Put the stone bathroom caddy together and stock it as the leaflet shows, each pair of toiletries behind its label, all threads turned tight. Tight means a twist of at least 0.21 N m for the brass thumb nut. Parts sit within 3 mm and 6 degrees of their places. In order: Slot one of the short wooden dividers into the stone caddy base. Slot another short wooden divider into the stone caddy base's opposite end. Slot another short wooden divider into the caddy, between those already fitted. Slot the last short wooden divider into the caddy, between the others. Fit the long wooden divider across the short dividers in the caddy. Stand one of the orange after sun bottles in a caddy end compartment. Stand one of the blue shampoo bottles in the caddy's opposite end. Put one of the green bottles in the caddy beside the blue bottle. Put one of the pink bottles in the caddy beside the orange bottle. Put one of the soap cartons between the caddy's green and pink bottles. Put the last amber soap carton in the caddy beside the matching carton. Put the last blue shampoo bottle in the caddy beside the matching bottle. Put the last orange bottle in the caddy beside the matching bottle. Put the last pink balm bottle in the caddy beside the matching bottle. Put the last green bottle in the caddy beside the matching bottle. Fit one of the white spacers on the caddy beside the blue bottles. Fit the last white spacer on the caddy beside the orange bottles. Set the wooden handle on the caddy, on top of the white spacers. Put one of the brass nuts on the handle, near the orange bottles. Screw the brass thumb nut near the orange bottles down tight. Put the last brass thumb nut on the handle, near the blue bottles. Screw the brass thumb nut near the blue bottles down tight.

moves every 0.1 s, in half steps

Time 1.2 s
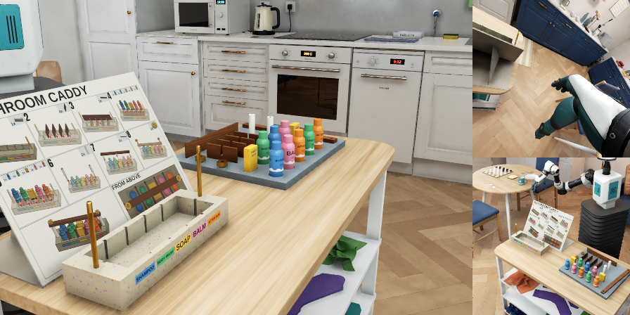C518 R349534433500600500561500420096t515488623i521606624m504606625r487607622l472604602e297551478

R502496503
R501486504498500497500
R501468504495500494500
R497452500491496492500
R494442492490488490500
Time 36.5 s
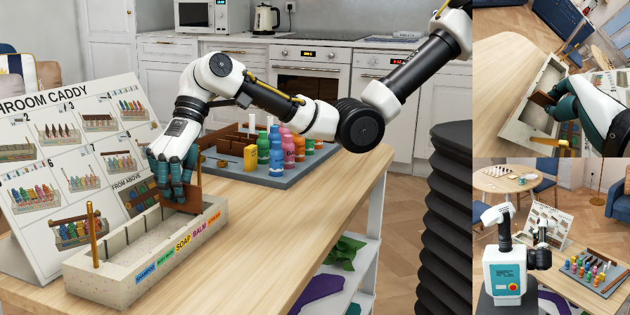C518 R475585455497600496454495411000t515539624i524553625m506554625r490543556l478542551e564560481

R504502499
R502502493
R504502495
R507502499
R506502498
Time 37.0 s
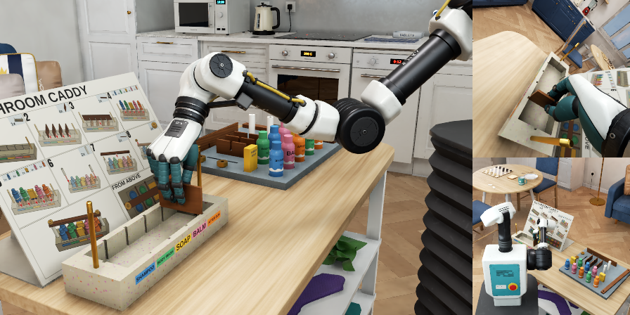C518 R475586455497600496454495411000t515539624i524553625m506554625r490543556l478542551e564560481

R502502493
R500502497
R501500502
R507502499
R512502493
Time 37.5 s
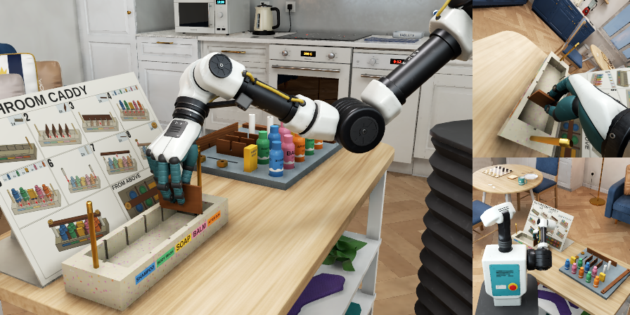C518 R475586455497600496454495411000t515539624i524553625m506554625r490543556l478542551e564560481

R508504494
R500504500
R500506500
R506506498
hold
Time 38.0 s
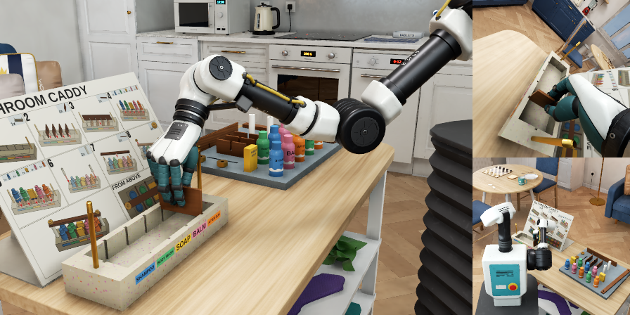C518 R475587455497600496454495411000t515539624i524553625m506554625r490543556l478542551e564560481

hold
R505502496
hold
hold
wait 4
R506508495504500499500
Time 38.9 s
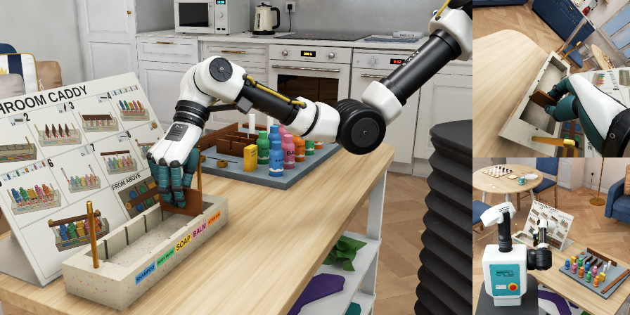C518 R475588455497600496454495411000t515539624i524553625m506554625r490543556l478542551e564561481

R505518494508500497500
R505526494511500494500
R504530495514498495500i497488495m500489494
R504526495512498496500
R506520495508500497500t502515495i498491497m499492496
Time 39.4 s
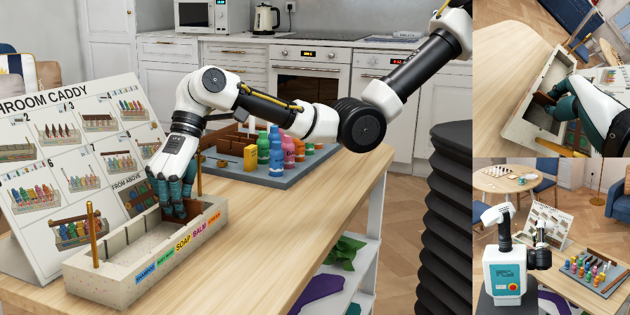C518 R475593455501600505454505411000t515539624i524553625m508553625r490543556l478542551e563559478

R506510495504500499500t500506498i499497499m499497499
Rt499499500i500501500m499501500
R506502498t500497500i500504500m500504500
Rt500496500i500506500m499506500
Rt500495500i500508500m500508500r500498504l501498502
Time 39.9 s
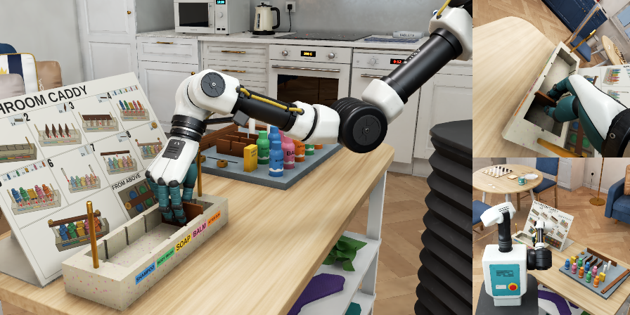C518 R475595455502600506454506411006t515535624i524557625m507557625r490543556l478542551e563559477

Rt500497500i500505500m499505500r500499504l501497503
Rm500502500r500498507l500499504
Rl500499503
Rr500500504
Rr500500502l501500502
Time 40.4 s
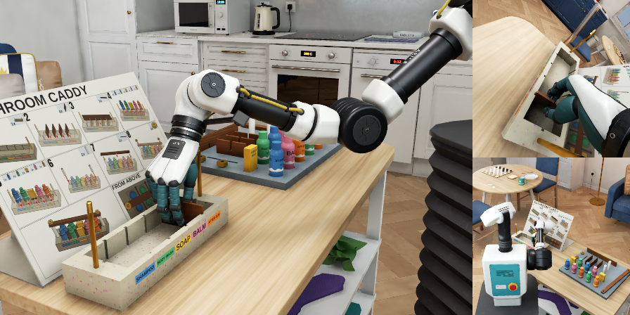C518 R475595455502600506454506411014t515532624i524562625m506561625r490541564l478539556e563559477

Rr500500502l501500502
hold
Rr500500502l500500502
R505492496r500500501l500500502
R505478496
R505458496t500499500i500501500m500501500
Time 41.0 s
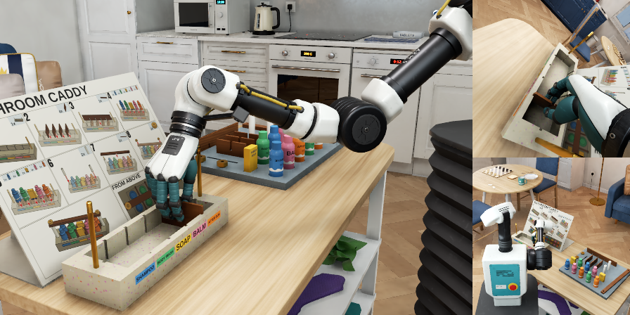C518 R475593455502600506454506411014t515532624i524562625m506561625r490541566l479539559e563559477

R505442496
R503422498
R504404499
R503404513
R499418534
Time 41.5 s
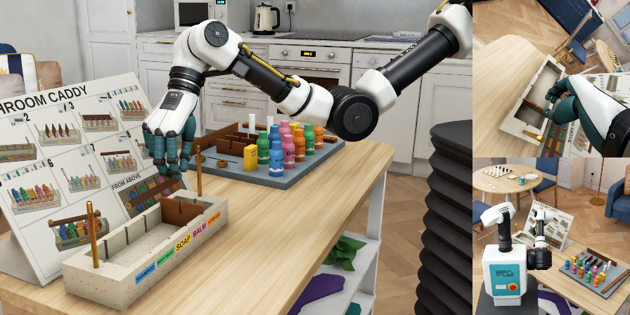C518 R475573456501600506454506411016t515531624i524563625m506562625r490541566l479539559e559553477

R496446564
R496474589499502498500
R497498606
R500508614498502501500
R504510613498502501500
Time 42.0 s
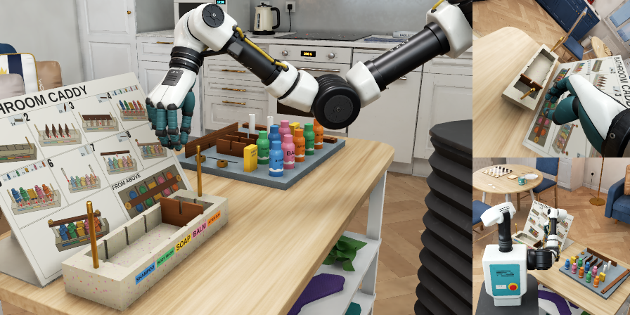C518 R473567481501600505453505412016t515531624i524563625m506562625r490541566l479539559e555551494

R510510614
R516510615497502500500
R520510614498504501500
R527512613498504501500
R530514611498504501500
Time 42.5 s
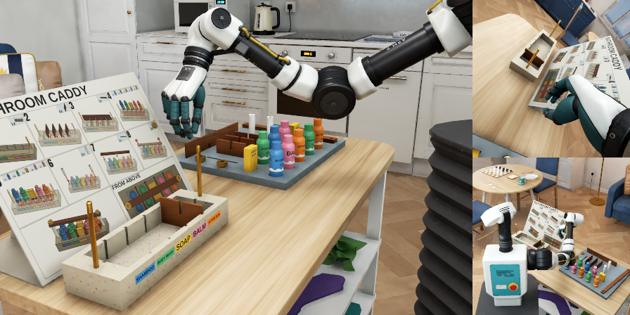C518 R477570510501600503451504413016t515531624i524563625m506562625r490541566l479539559e560551518

R534516613497504502500
R539518609
R546520611498504501500
R549520609498504501500
R554522608498504501500
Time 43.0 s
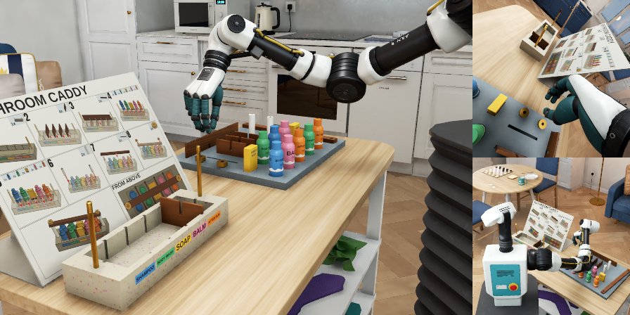C518 R486575538501600501449501414016t515531624i524563625m506562625r490541566l479539559e574546543

R559520606498504501500
R559518596500504503500
R555516584
R546522563
R534528540501504502500
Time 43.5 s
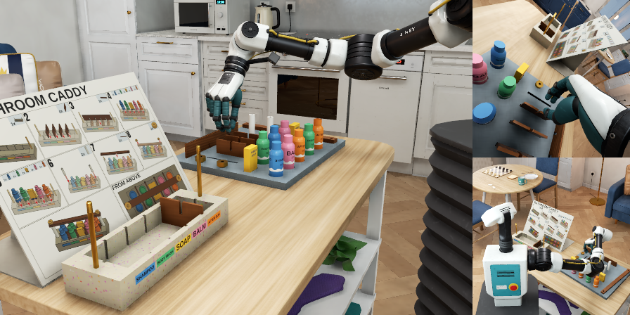C518 R497581558500600500448500415016t515531624i524563625m506562625r490541566l479539559e588536560

R522526521
R515518509
R512508503
R511502501
hold
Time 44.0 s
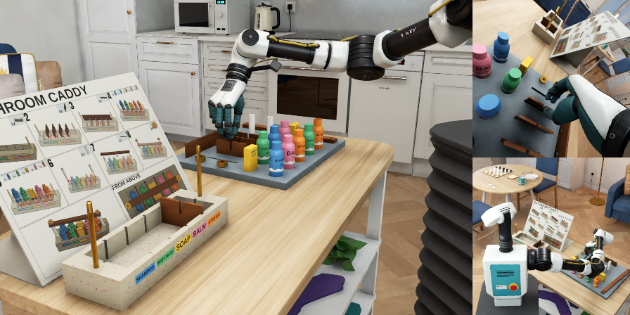C518 R498586559501600500447500415016t515531624i524563625m506562625r490541566l479539559e589537560

hold
hold
R510508503
R510520503
R510534503
R510538503502502503500
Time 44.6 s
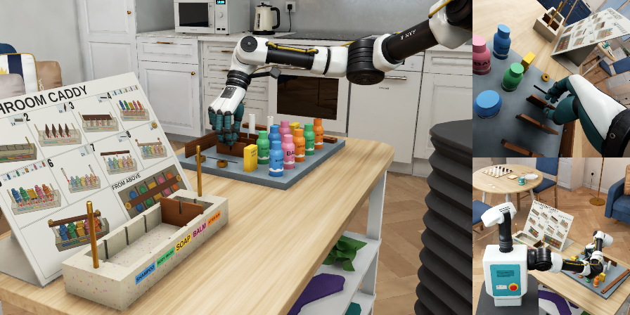C518 R498591559501600500447500415016t515531624i524563625m506562625r490541566l479539559e589539559

R510534500
R510522500502500503500
R509510498
R507502499
R506496498
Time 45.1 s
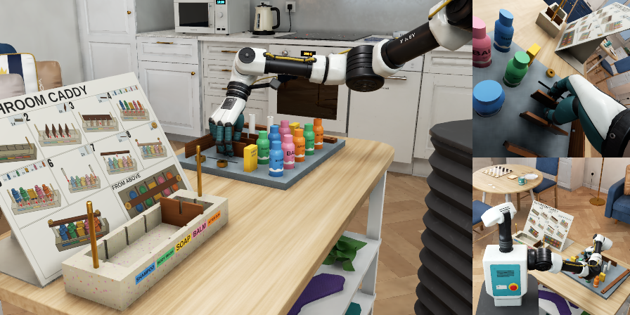C518 R498598559501600500447500415016t515531624i524563625m506562625r490541566l479539559e588543556

hold
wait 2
Rt500505500i500495500m500495500
hold
Rt500505500i500494500m500495500
Rt500505500i499494500m500495500
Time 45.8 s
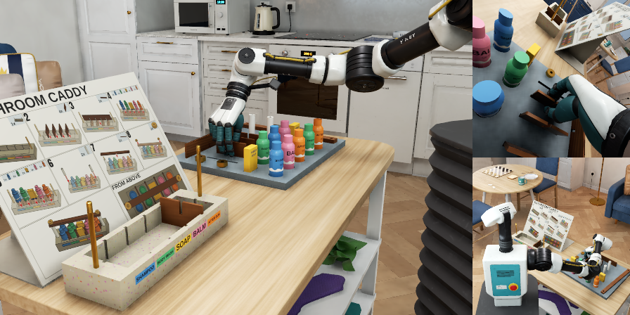C518 R498597559501600500447500415008t515535624i524558626m506558625r490541566l479539559e587543556

Ri500494500m500495500
Rt500505500i500494500m500495500
Rt500504499i499497499m500498499
Rt501512495i498495497m499496497r500500498l500500499
Rt502520491i497491495m499492495r500500497l501500497
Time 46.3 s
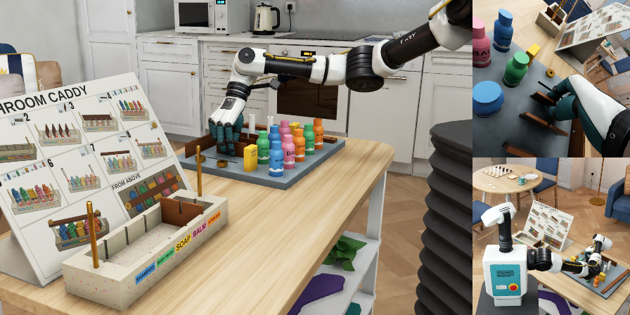C518 R498597559501600500447500415001t515538625i524554626m506554625r490541566l479539559e587543556

Rt503521491i498490495m499491495
Ri498489496r500500497l501501497
Rm499490495r500500497l500500498
Rl500500498
Rr500500497l500500498
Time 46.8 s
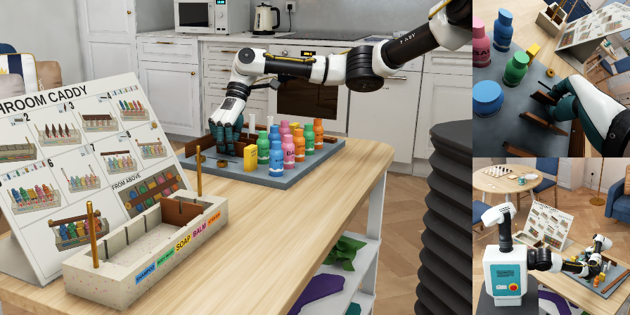C518 R498597559501600500447500415000t515539624i524553626m505554625r490540560l479539554e588543556

hold
Rr500500497l500501498
R509480498
R509466498
R507448499i497489495r499501498l500501499
R505436496502504503500
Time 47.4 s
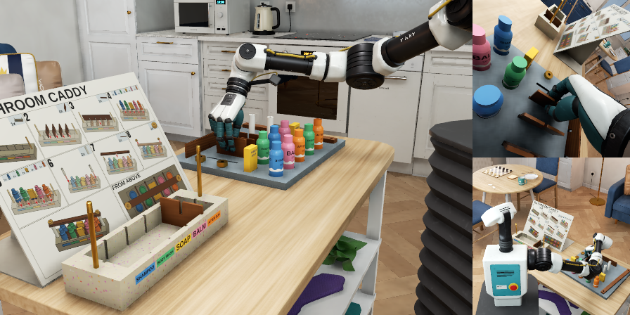C518 R498593559501600500448500415000t515539624i525553626m505554625r490540558l479540552e588541558

R491426479501510504500
R479422463501516504500m500491495r500502499l500501499
R473420450499524506500
R477418444498530504500
R487418441498532504500
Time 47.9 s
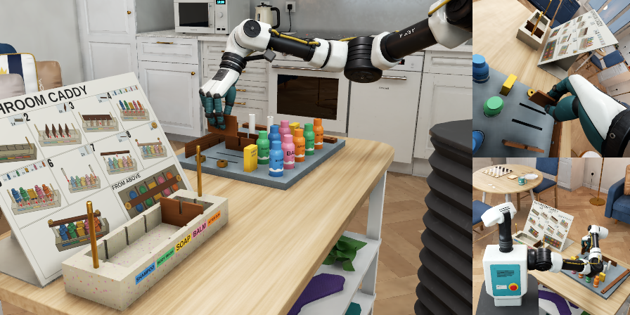C518 R491575549499600499436499423000t515539624i525553625m506554625r490543556l478542551e588537559

R497418441498530504500
R505428445500526503500
R510438451498522501500
R515452461498516501500
R515464471498510501500
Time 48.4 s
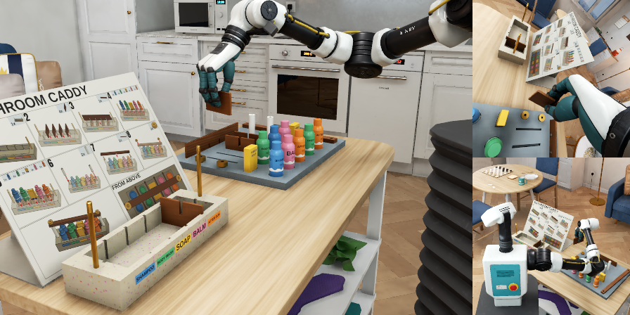C518 R491558535498600498422497438000t515539624i525553625m506554625r490543556l478542551e588535561

R513480485
hold
hold
R507498502
hold
R507498499 B500500503
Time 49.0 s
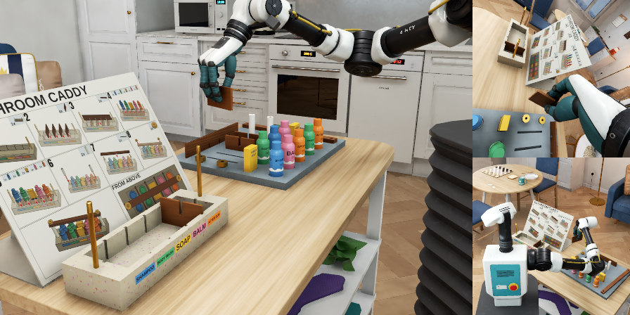C518 R491556533498600497421497439000t515539624i525553625m506554625r490543556l478542551e588534561

B500500512
B500500526
B500500540
B500500553
B500500563
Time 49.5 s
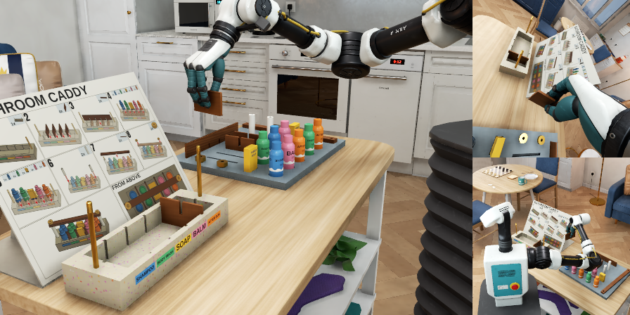C518 R484556516498600497428497431000t515539624i525553625m506554625r490543556l478542551e577534554

B500500572
B500500576
B500500579
B500500579
B500500576
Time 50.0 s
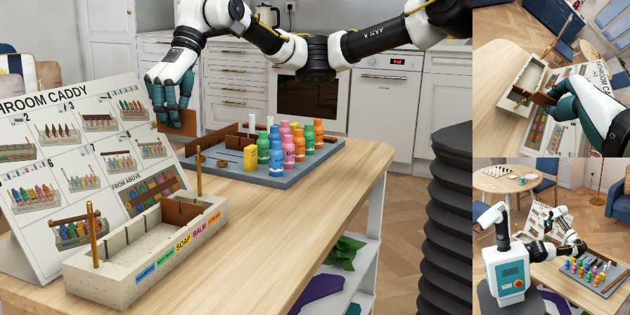C518 R472556471499600497449497414000t515539624i525553625m506554625r490543556l478542551e551534533

B500500569
B500500561
B500500550
B500500538
B500500523
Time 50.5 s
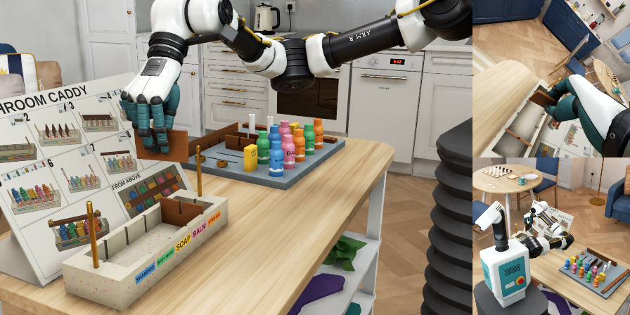C518 R471556436500600497467497405000t515539624i525553625m506554625r490543556l478542551e536534512

B500500510
hold
hold
B500500500
hold
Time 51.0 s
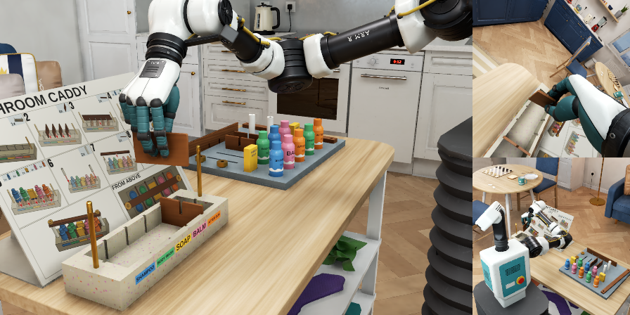C518 R471556433500600497469497405000t515539624i525553625m506554625r490543556l478542551e535534510

hold
hold
hold
R500508500
R492522493500504500500
R484540482500510500500
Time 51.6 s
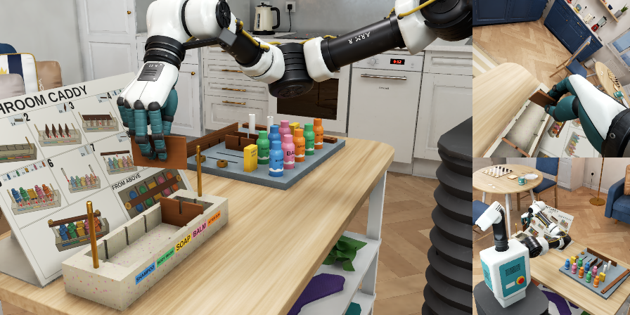C518 R470558432500600496468497405000t515539624i525553625m506554625r490543556l478542551e535537508

R476552476498514501500
R468564469498516501500i496489495
R463572465500518503500
R466570463500518503500
R473562468500514503500
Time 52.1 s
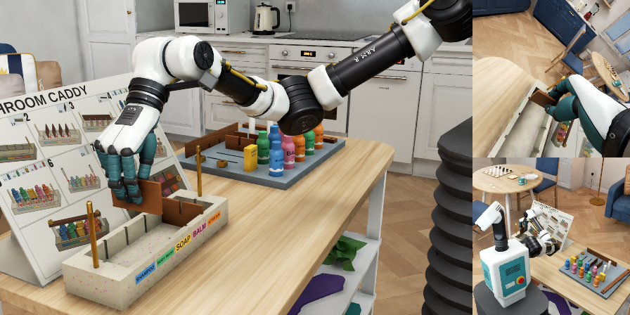C518 R461574424500600495456496410000t515539624i523553625m506554625r490543556l478542551e537552489

R481548479500510503500
R490538490500506503500
R496524498
R501514502
R504506502
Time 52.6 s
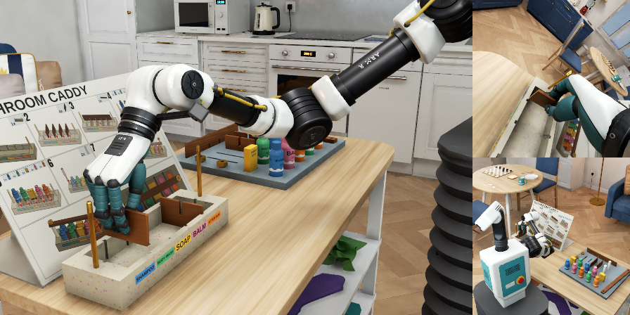C518 R457583420499600495452495412000t515539624i523553625m506554625r490543556l478542551e539556483

hold
R504500502
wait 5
R502498503
hold
hold
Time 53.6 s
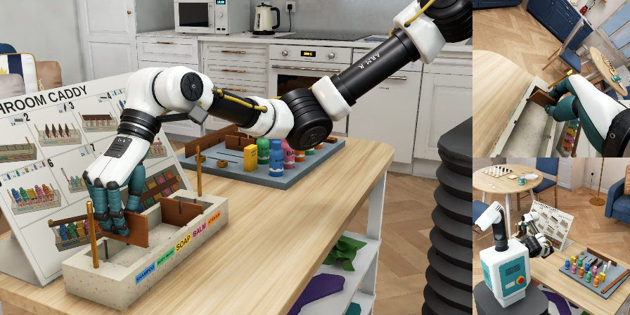C518 R457583420498600495452495412000t515539624i523553625m506554625r490543556l478542551e539556482

hold
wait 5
R507504502
R508510504502498499500
R508510507
hold
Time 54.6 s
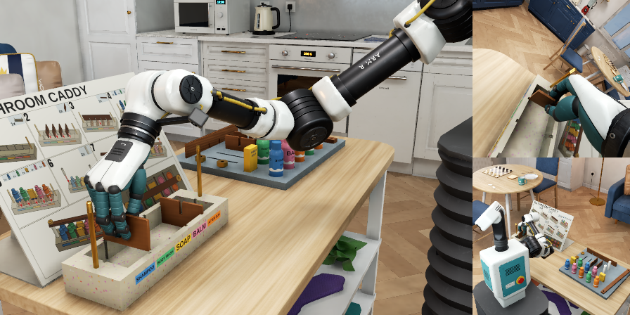C518 R457585421499600496453496412000t515539624i523553625m506554625r490543556l478542551e539556482

R504500502
R503500498
R506500501
R506500505
R505500504
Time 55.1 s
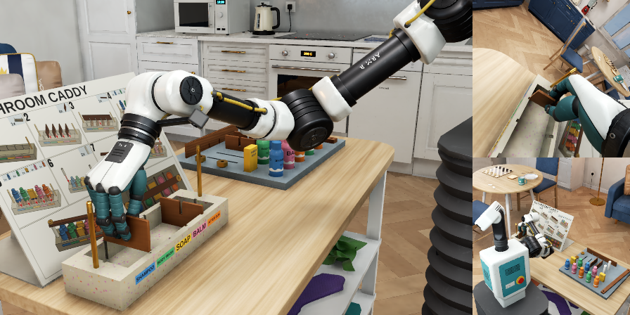C518 R458586421499600496453496412000t515539624i523553625m506554625r490543556l478542551e540557482

R502500499
R506500501
R508500507
R506500505
R502500499
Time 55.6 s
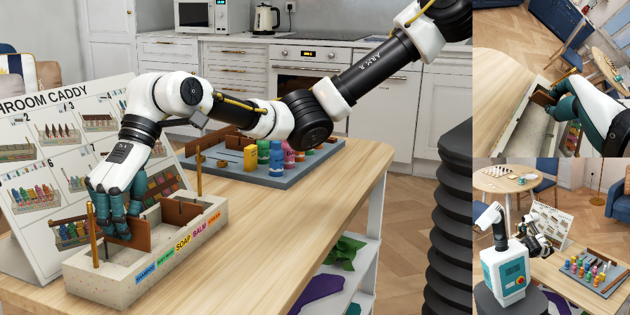C518 R458586421499600496453496412000t515539624i523553625m506554625r490543556l478542551e540557483

R500500500
R501500507t502519493i498489496
R506500505
R512500499
R509502498
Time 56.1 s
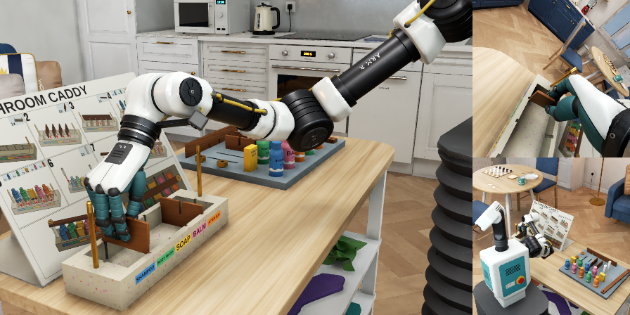C518 R457586421499600495453495412000t513539624i523553626m506554625r490543556l478542551e540557482

R502504503
R504506502
R507506502
hold
hold
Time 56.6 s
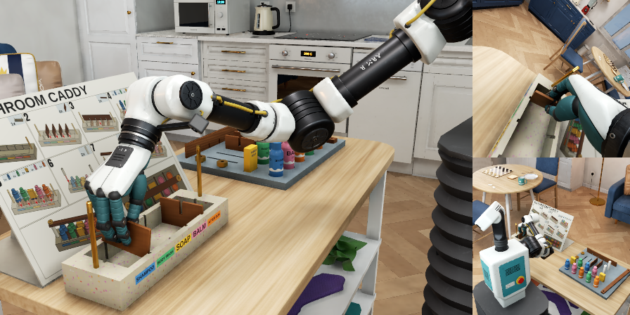C518 R457587421499600495453495412000t514539624i523553626m506554624r490543556l478542551e540557482

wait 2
R504504502
R504508502
R504510502
hold
R505504504
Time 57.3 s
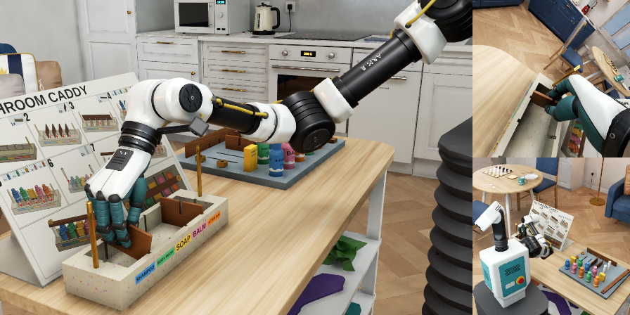C518 R457588420499600495453495412000t514539624i523553626m506553624r490543556l478542551e540558482

R505504504500500500500t503520492m499492497
hold
R505502504500500500500
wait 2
R504494505
R504486505
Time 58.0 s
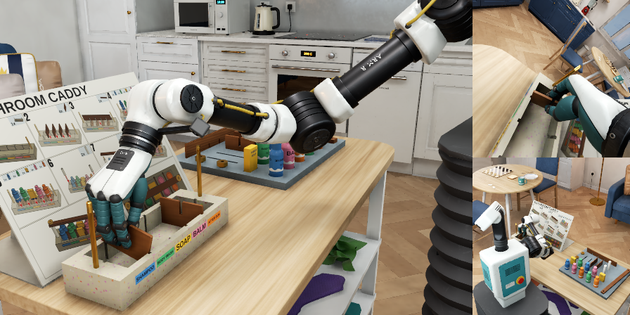C518 R457588421498600496453495412000t514539624i523553626m505554625r490543556l478542551e540558482

R504478502
R506478501
R506480501
R504486502
R504490502
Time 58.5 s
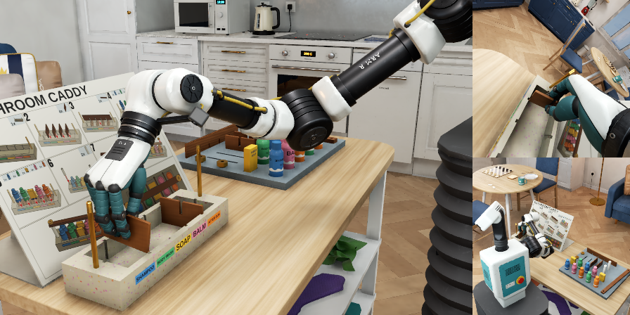C518 R457584421499600495453495412000t514539624i523553626m505554625r490543556l478542551e539556482

hold
hold
hold
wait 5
R505498504498500497500
R504498505497500492500
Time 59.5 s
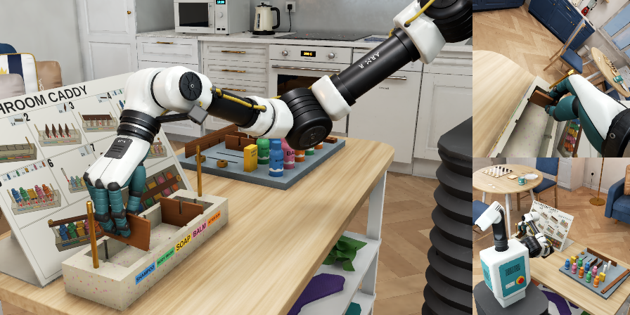C518 R457584421500600494453495412000t514539624i523553626m505554625r490543556l478542551e539556482

R501498504494500489500
R502498503493500488500
R502498503494502489500
R504498505494502492500
R505498504
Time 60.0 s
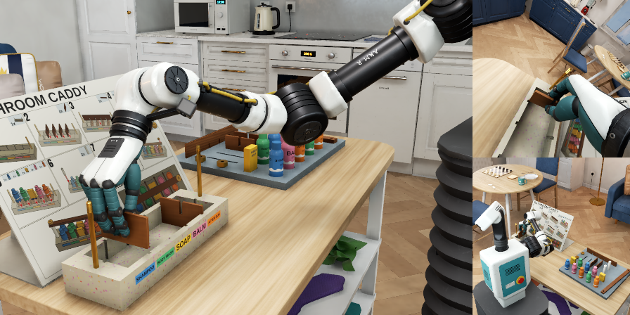C518 R457584420509599489452495412000t514539624i523553626m505554625r490543556l478542551e537553482

R504498505499500498500
R505498504
R505498504m500491495
R505498504500502500500
hold
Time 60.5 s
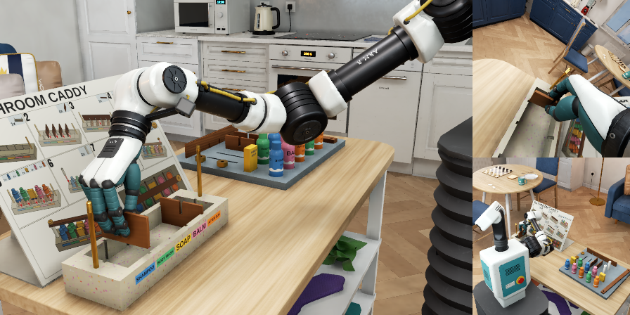C518 R457584420510599489452495412000t514539624i523553626m506554625r490543556l478542551e537553482

hold
R505498504500500500500
hold
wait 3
R505504504
R505508504
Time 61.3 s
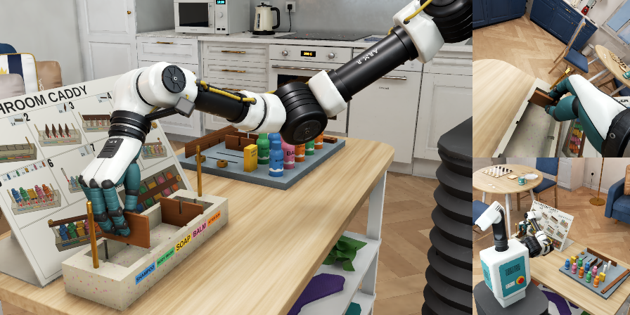C518 R457584420511599489453495412000t514539624i523553626m506554625r490543556l478542551e537553482

R506508505
R508504507
R505500504
R502500499
R503498500
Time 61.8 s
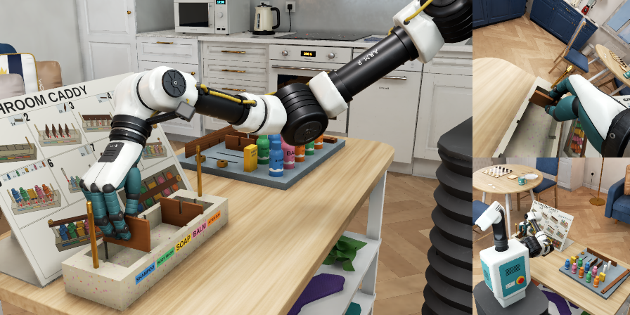C518 R457585420511599489453495412000t514539624i523553626m506554625r490543556l478542551e537553481

R508500507
R506500505
R503500500
R504498502
R508498507
